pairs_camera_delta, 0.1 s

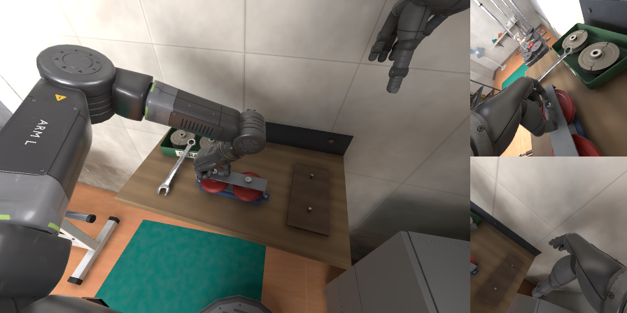R 251 -148 342, 2 68 73, 24 -71 66, 96, tips 15 -12 123, 21 106 124, 4 106 125, -13 107 122, -28 104 102. L -64 54 605, 2 68 73, 97 17 -18, 14, tips 17 -26 107, 17 -67 108, 7 -44 74, -10 -40 66, -21 -39 59. Base. Head 14 46. Camera 1417, -2 -68 -73

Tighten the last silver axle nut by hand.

R: position x=+1 y=+0 z=+0 | L: position x=+1 y=+0 z=+0 rotation rx=+0.0 ry=+0.0 rz=+0.1 grip=-6 thumb thumb_x=+0 thumb_y=-4 thumb_z=+0 index index_x=+1 index_y=+4 index_z=+0 middle middle_x=+0 middle_y=+0 middle_z=+0 ring ring_x=+0 ring_y=+0 ring_z=-1 little little_x=+0 little_y=+1 little_z=-1 | base forward=+0 left=+0 turn_left=+0.0
